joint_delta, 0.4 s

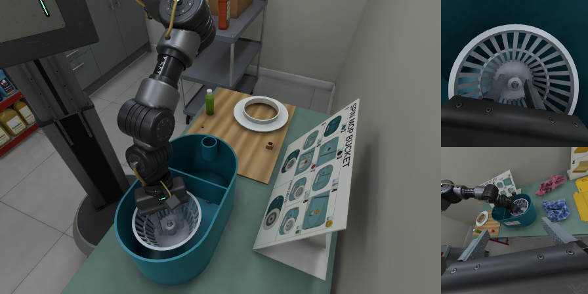R joints 73 65 -43 144 -62 0 -44, 442 -199 460, 47 69 -55, 66 -69 -30, 110. L joints 84 10 -117 75 -49 -13 -41, 627 89 104, 31 -10 -95, -29 -96 0, 42. Torso joints 916. Base. Camera 931 16 705, -54 41 -74, 60 80 0

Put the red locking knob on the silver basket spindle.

R500501500500501500500500 L569518537566425521554500 B500500500
